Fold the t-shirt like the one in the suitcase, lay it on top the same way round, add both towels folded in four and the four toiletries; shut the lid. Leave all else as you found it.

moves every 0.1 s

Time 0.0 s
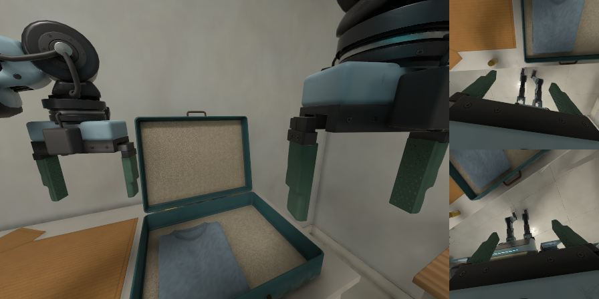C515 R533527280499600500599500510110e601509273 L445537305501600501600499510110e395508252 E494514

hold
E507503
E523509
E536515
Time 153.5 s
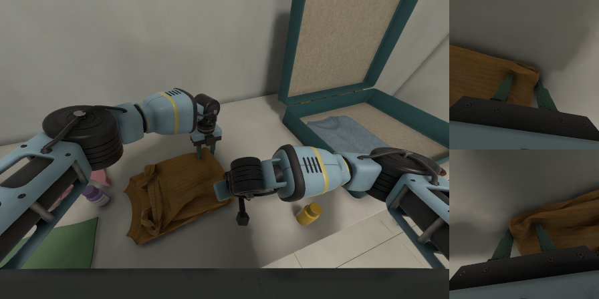C550 R501622301478594526409489460045e591567289 L481621345493599486588513545045e437548295 E500549

R498501499500500500493 L498502500500500500493
R498502499
R499502499500500500492 L498502499500500500490
R499502500 L498502499
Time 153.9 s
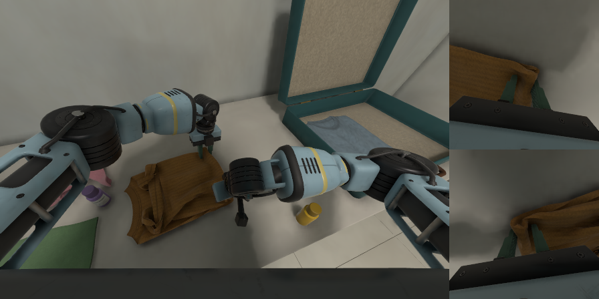C550 R500622301477594526409489460031e590568289 L480621345492599486588513545029e437548295 E500549

R499503500500500499492 L498502500500500499493
R498503499 L498503500
R498503499500500500492 L498503500500500500492
L498502500
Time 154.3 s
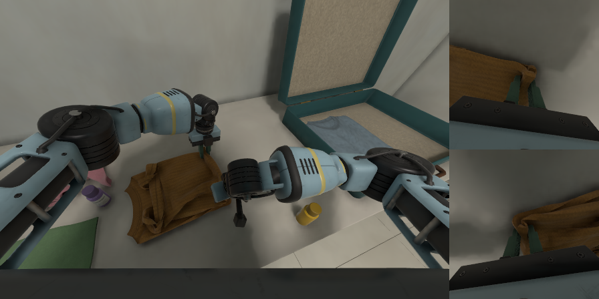C550 R499622301477594527409489460017e589568289 L480621345492599486588513545017e436548296 E500549

R499503500499500499491 L498503500500500500492
R499503499 L498503500
R498503499500500500495 L497503500500500500494
R498503499500500500495 L497502499500500500494
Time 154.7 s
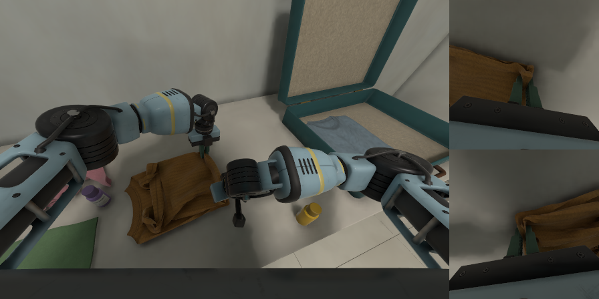C550 R499622301478594526409489460008e588568289 L479621345493599486588513545009e435548295 E500549

L497503499
R499502499
L498502500
R499503499
L498503500
hold
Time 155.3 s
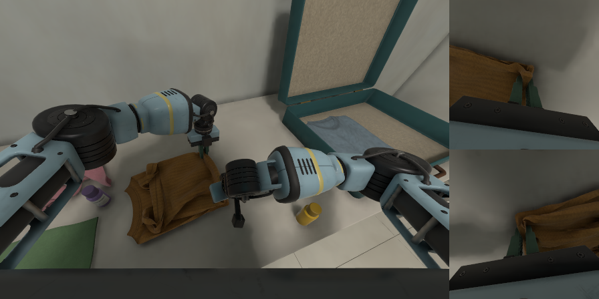C550 R498622300478594526409490460008e588568289 L479621344493599486588513545009e434548295 E500549

R500503500
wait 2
R498496499 L497496500500500499500
R496488498500500499500 L495489499
R492478497500500498500 L492479498501501498500
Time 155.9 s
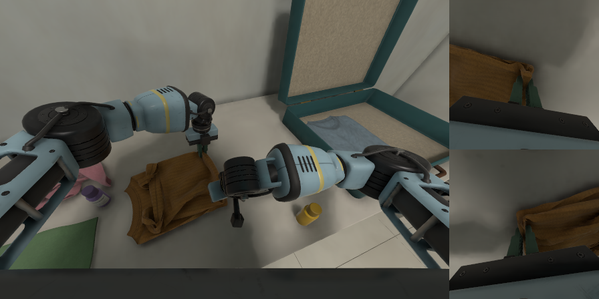C550 R497618300478594526409490460008e587567290 L477618344494599486589512545009e432546295 E500549

R491471496500500497500 L491471497501501497500
R491468497 L490468497501501496500
R491467498501500498500 L491468498501501496500
R491467499501500498500 L491468500
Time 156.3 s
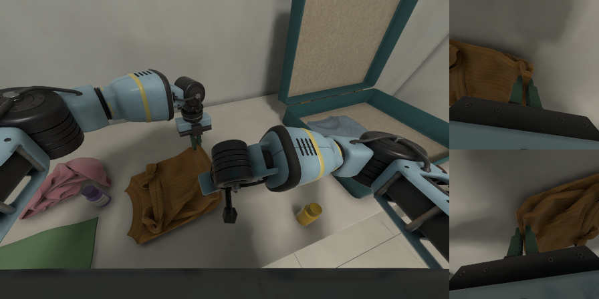C550 R493604299482594527409494460008e581560293 L473604343499599488590506544009e422539294 E500549

R490468499500500498500 L491468500501500498500
R489468500500500498500e483477507 L491468501501500498500
R489468501500500498500 L490468502
R489467501499500498500 L490468503500500499500
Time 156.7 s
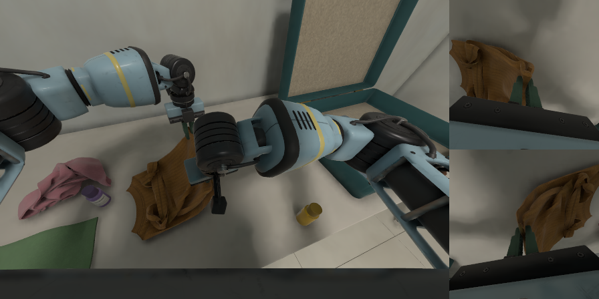C550 R489590299484595527408496460008e574551296 L469590343501599490590504544009e417532292 E500549

R489467502499500498500 L490468503500500499500
R490468502 L491468503501500498500
R491468502500500498500e487471501 L491468503
R493467503e491464500 L492467503
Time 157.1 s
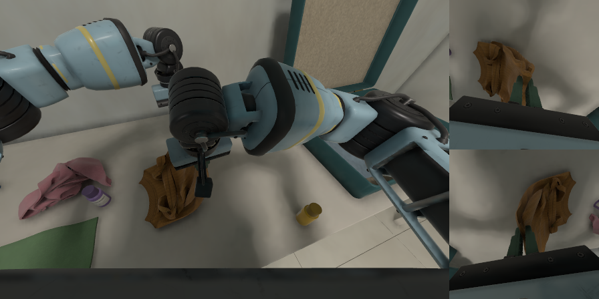C550 R485577300487595527408499460008e567542297 L465577344503600491590501544009e414527290 E500549

R496467503500500498500e493468499 L494467503500500499500e500483496
R499467502500500498500e494473498 L495468502500499498500
R500464502500499498500e497464495 L495464502501498497500
R500463502500498497500e498461493 L495464502501497497500e499490497
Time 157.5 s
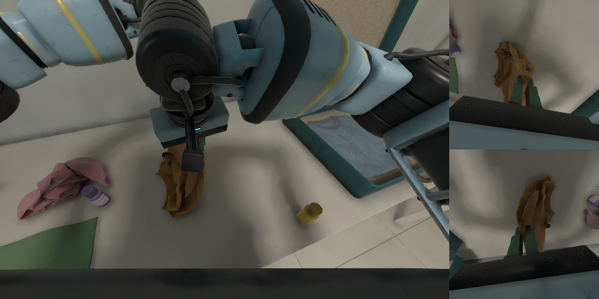C550 R484564301489596527409501460008e565527296 L463564345506599491589498545008e414519288 E500549

R501462503501497497500e498459490 L496462502501497497500e502483496
R501464503501497497500e498466490 L496466502500497498500
R502463503501498497500e498468489 L497463503501497498500
R502466502500498497500e497469488 L498467502501497497500
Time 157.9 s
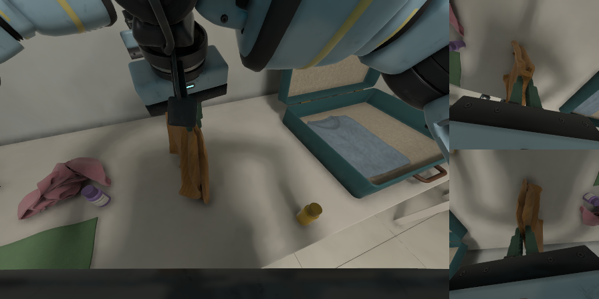C550 R485546303493596528410506456008e564511291 L462546346511599493587494549008e415513287 E500549

R501468503500498497500e497474489 L499468501501497497500
R502473503501496497500e497483492 L500474501501495497500
R504477504501494497500e500483491 L501477501501493497500
R509479505501492497500e508482490 L503479500501491497500
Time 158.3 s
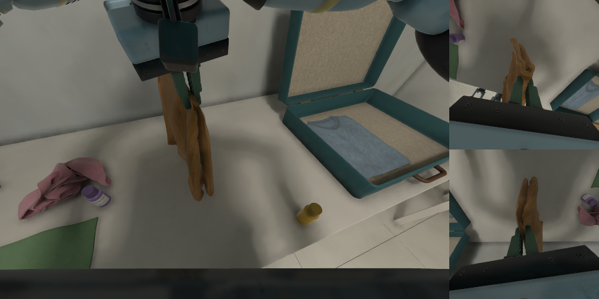C550 R486535304495596529414511450007e563502287 L462535346516599495582489556008e417508285 E500549

R514480506502491497500e513486492 L506480498502490496500
R520482507502490497500e517493495 L509482497502489496500
R524483507502489497500 L510483497501489497500
R527484508502489497500 L512484496501489497500
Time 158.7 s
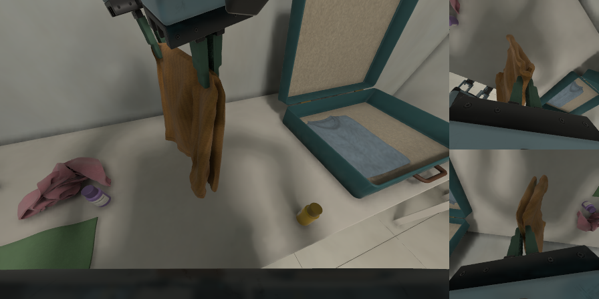C550 R495527307495595531423516438007e570498284 L466527344522598500571484568008e417504284 E500549

R530484508502490497500 L512485495501489496500
R530486508501490497500 L511486494501489496500
R529487508501489497500 L511486494501489496500
R527488509501489497500 L511487494501489496500
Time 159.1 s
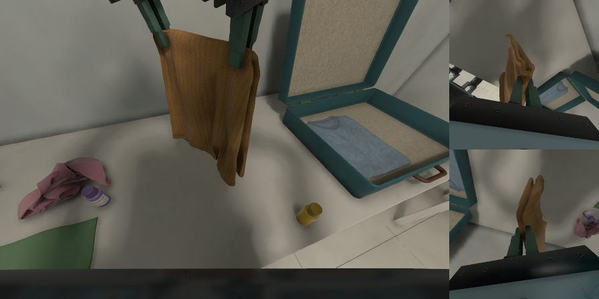C550 R507521311493594532435520427007e581498283 L471521342527596506558479579008e416501282 E500549

R525488509502490497500 L509487494501489496500
R520488509502490497500 L507488494501489497500
R515489508502489497500 L505489495502488497500
R512489508502489498500 L504489495502488497500
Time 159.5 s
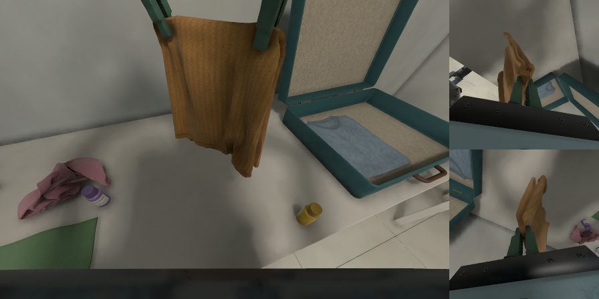C550 R515516315492594534448525418007e587499282 L474516340530595513543475587008e414499279 E500549

R512490509503490499500 L503489494503489498500
R511490510503490499500 L503490494503489498500
R511490510503489499500 L503490494503489498500
R510490510503489499500 L503491494502489498500
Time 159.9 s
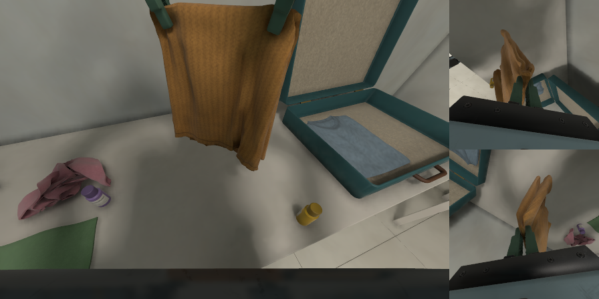C550 R520511320487592537462529412007e591500281 L475511337530593521528470591008e411496276 E500549

R509491510502489499500 L502491494502488498500
R508491510502489500500 L502491493503488498500
R508492510503489500500 L502491493503489498500
R507492510503489499500 L502491492503489499500
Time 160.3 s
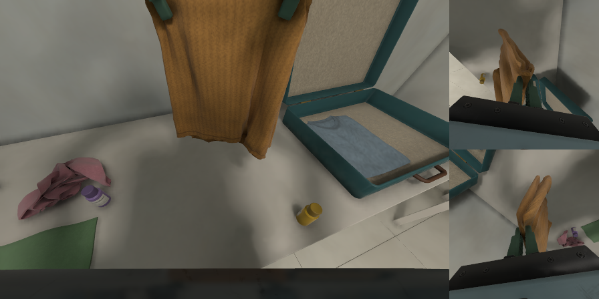C550 R523508324482591537475532409007e593501281 L476508334528592529513467593008e409493273 E500549

R505493511503489499500 L501492492502489499500e496496495
R504493512503490499500 L500493492502489498500e495498496
R503494511503490499500 L500494493502489498500e495500498
R501496509502491499500 L500495494503491498500e496501499
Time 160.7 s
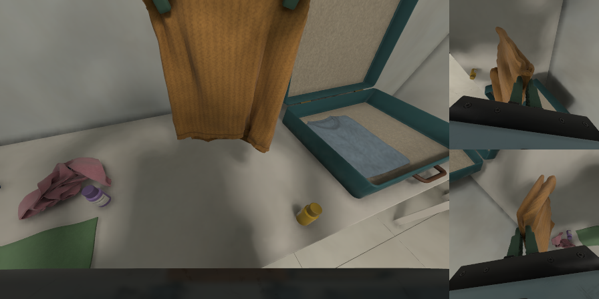C550 R525505329477590538491537408007e594502281 L477505331525590537495463593008e407492271 E500549

R501497506502494500500 L501497495502493499500e497501499
R500499503501497500500 L500499497e499501500
hold
R500500500
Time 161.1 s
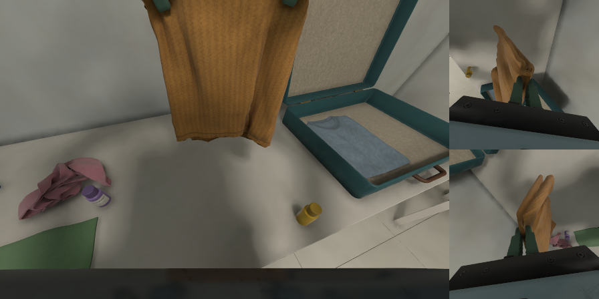C550 R525505330476589538495538408007e593502282 L477505330524589539491462592008e406492271 E500549

hold
hold
hold
B500498501
